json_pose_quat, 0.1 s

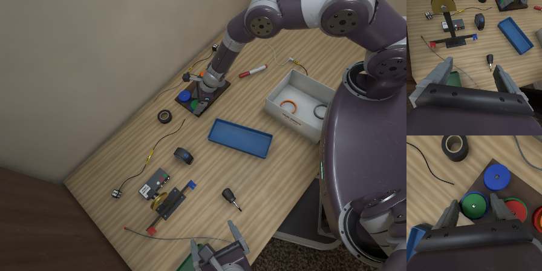R 594 -202 35, 46 17 -87, 35 -94 1, 72. L 379 283 221, 46 -51 -73, -76 -65 -3, 94. Base. Camera 321 277 842, 23 -38 -90, -96 -26 -14
{"right": {"position": [0.594, -0.202, 0.035], "rotation": [0.042, -0.952, -0.172, -0.251], "gripper": 0.072}, "left": {"position": [0.379, 0.283, 0.221], "rotation": [0.141, 0.842, -0.396, 0.338], "gripper": 0.094}, "base": [0.000, 0.000, 0.000]}

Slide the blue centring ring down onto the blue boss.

{"right": {"position": [0.593, -0.202, 0.034]}}
